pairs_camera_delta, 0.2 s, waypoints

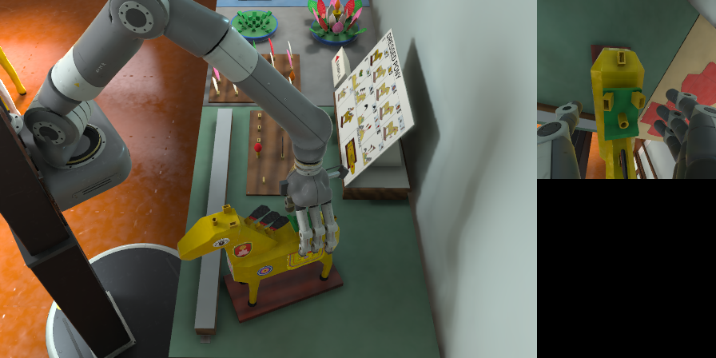R 84 115 1215, -1 79 61, 35 57 -74, 127, tips 0 -88 176, 30 74 179, 0 62 178, -30 62 178. Base. Camera 1266, -1 -63 -78

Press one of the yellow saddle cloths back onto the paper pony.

position x=+0 y=+2 z=+1 rotation rx=+0.0 ry=+0.1 rz=+0.0 thumb thumb_x=+0 thumb_y=+1 thumb_z=+0 index index_x=+0 index_y=-2 index_z=+0 middle middle_x=+0 middle_y=+0 middle_z=+0 ring ring_x=+0 ring_y=+0 ring_z=+0 | base forward=+0 left=+0 turn_left=+0.0
